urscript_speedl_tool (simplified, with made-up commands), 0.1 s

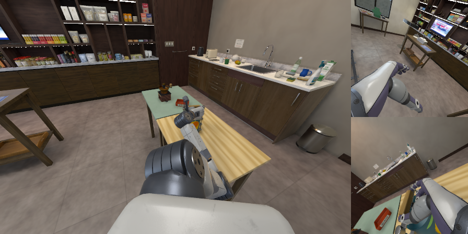R 126 397 669, -8 31 95, 100 -1 9, 51, tips 16 2 125, 16 90 125, 6 45 63, -10 43 56, -22 42 50. L -563 182 -131, -3 49 87, 100 -4 5, 96, tips 15 12 123, 21 -106 124, 4 -106 125, -13 -107 122, -28 -104 102. Base. Head -85 35. Camera 608, 0 58 82, 100 0 0

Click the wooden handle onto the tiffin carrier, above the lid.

right: speedl(in_tool([-0.041, 0.011, 0.010, 0.00, 0.00, 0.00]), a=5)
right: rq_move(160)
right: set_thumb([0.000, 0.000, 0.000])
right: set_index([0.000, 0.000, 0.000])
right: set_middle([0.000, 0.000, 0.000])
right: set_ring([0.000, 0.000, 0.000])
right: set_little([0.000, 0.000, 0.000])
left: speedl(in_tool([0.000, 0.000, 0.000, 0.00, 0.00, 0.00]), a=5)
left: rq_move(0)
left: set_thumb([0.000, 0.000, 0.000])
left: set_index([0.000, 0.000, 0.000])
left: set_middle([0.000, 0.000, 0.000])
left: set_ring([0.000, 0.000, 0.000])
left: set_little([0.000, 0.000, 0.000])
set_base([0.000, 0.000, 0.00])
set_head([0.00, 0.00])
